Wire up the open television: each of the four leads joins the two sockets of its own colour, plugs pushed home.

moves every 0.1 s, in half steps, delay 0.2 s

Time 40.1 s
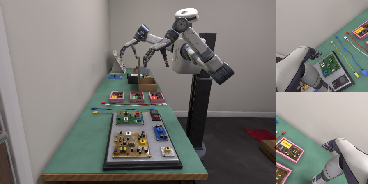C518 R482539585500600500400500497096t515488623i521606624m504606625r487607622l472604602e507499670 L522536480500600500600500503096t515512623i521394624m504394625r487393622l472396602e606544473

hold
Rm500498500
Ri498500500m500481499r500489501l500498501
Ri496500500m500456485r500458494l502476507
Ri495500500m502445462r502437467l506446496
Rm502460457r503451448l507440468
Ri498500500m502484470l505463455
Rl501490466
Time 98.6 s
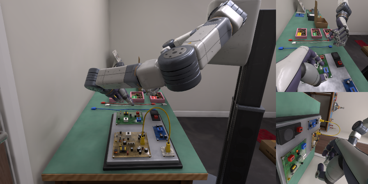C518 R508575472423555467539500408012t517528606i518566608m507544574r490540566l479539560e559519582 L491573437567573512514503401011t515471624i515434625m506457575r490460566l478461560e524521363

R507498512498512496500t500503499i500497499m500500499r500500499l500500499 L494496518498500510500t501496499i501505499m500500499r500500499l501500499
R512500523494524492500t500501500i499500500m500500501r500501500l500499500 L489496535497500519500t500498500i500502500m499500500r500499500l501500500
R516502533491534489500t500502499i500498499m500499500r500500499l500500499 L484500550496500528500t500497499i500503499m500500499r500500499
R524508542489544485500t500500501i500500501m500500501r500500501l500500501 L479506565496500536500t500502500i500499500m500500501r500500501
R528512551489554483500t500501500i500498500m500500499r500500499l501500500 L476510577493500546500t500498499i500503499m500500499r500500499
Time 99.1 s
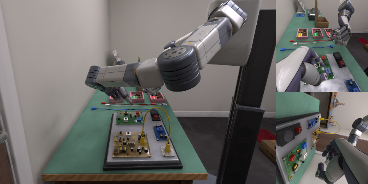C518 R509575474422556473532498405010t517530606i518564607m507544574r490540566l479539559e564523583 L490573440563577511514503401007t515469624i516437625m506457574r490460566l479461559e524521363

R529516559487562479500t501503499i501496499m500500497r500500497l500500498 L473514587493500551500t500494499i501507499m500500497r500500497l500500498
R531520565486568478500t501500500i500499500m499500500r500500501l500500501 L471518597492500555500t501490498i502510497
R533524571486572476500t500499501r500500501l500500501 L467524603492500560500i501507498m500500497r500500497l501500497
R532528573485576474500m500500502e604554470 L464530608492500564500t499506502i498493502m500500502r500500502l500500502
R532532578485578474500e590544467 L462534613490498565500i498490503r500500502l500500502
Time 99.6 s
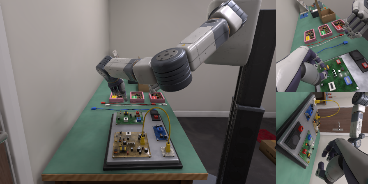C518 R516578488426568502485486402006t518532605i518562607m506543572r490540564l479539558e591543584 L483576459530595506512502401000t516464622i517444623m506457571r490460563l479461558e520524369

R533536579485580474500e581538465 L461538616490498565500
R533538579486578476500e570532465 L461542616492500564500m500500502r500500502l500500501
R532540578484576476500e557524466 L462546613492500564500m500500501r500500501
R531540574486570478500 L466548607492500560500
R528542573486564478500 L466548601492500555500
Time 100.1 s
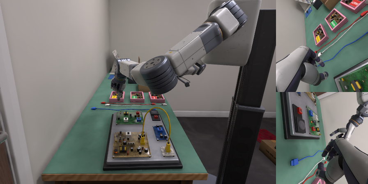C518 R525587508455584531426485434008t517530607i518563608m506543574r490540566l479539560e613554576 L471585486477597499511501401007t515469624i515437625m506456574r490460565l479461559e514532387

R526542567489558479500 L469550593492500549500
R523540562491550482500 L470550584493498542500
R521536550493538488500 L475544571494498533500
R516532543494528492500 L477538555497498523500
R512526530498516494500 L485532537497500514500
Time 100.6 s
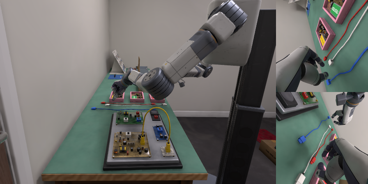C518 R534597525490593536402496482008t517530607i518563608m506543574r490540566l479539560e622557571 L462595510438578494511501401008t515470624i515437625m506456574r490460566l479461560e517545412

R508520520 L490526524
L496514510
R502504504500500500500 L497506503
hold
hold
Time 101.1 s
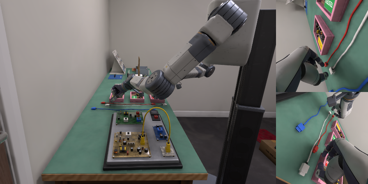C518 R537603532498594534400500495008t517530607i518563608m506543574r490540566l479539560e626556571 L458601520430571493511500401008t515470624i515437625m506456574r490460566l479461560e521549424

hold
R510500502500502500500
R520500507
R526500511500504500500
R526504511
R516516508
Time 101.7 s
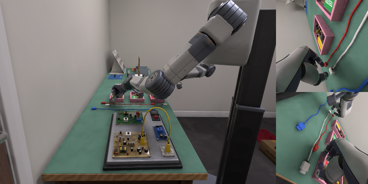C518 R539603533499594534400500496008t517530607i518563608m506543574r490540566l479539560e627555572 L458601520430571493511500401008t515470624i515437625m506456574r490460566l479461560e521549424

R508528503
R501536502e499502498
R500536500e498502496
R500528500e498502496
R501518497
